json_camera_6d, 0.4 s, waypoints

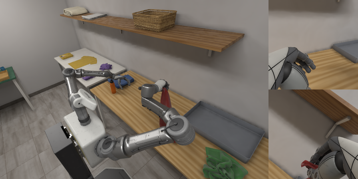R 216 1 1108, 43 44 79, 54 -83 17, 4, tips 18 47 132, 24 66 136, 7 67 136, -12 61 132. L -87 -32 1510, 46 88 8, -82 46 -34, 69, tips 12 -8 134, 25 -93 135, 7 -93 135, -12 -94 131. Base. Camera 1131, -9 -81 -58
{"right": {"position": [0.216, 0.001, 1.108], "rotation": [-0.727, -0.349, 0.591, 0.537, -0.826, 0.172], "gripper": 0.004, "thumb": [0.018, 0.047, 0.132], "index": [0.024, 0.066, 0.136], "middle": [0.007, 0.067, 0.136], "ring": [-0.012, 0.061, 0.132]}, "left": {"position": [-0.087, -0.032, 1.510], "rotation": [0.335, -0.095, -0.937, -0.821, 0.460, -0.340], "gripper": 0.069, "thumb": [0.012, -0.008, 0.134], "index": [0.025, -0.093, 0.135], "middle": [0.007, -0.093, 0.135], "ring": [-0.012, -0.094, 0.131]}, "base": [0.000, 0.000, 0.000]}

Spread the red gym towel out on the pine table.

{"right": {"position": [0.183, -0.071, 1.115], "rotation": [-0.765, -0.317, 0.561, 0.443, -0.891, 0.101], "gripper": 0.000, "thumb": [0.020, 0.069, 0.121], "index": [0.023, 0.046, 0.128], "middle": [0.006, 0.056, 0.131], "ring": [-0.012, 0.060, 0.132]}, "left": {"position": [-0.088, -0.040, 1.518], "rotation": [0.284, -0.221, -0.933, -0.803, 0.477, -0.358], "gripper": 0.069, "thumb": [0.012, -0.008, 0.134], "index": [0.025, -0.093, 0.135], "middle": [0.007, -0.094, 0.135], "ring": [-0.012, -0.093, 0.131]}, "base": [0.000, 0.000, 0.000]}
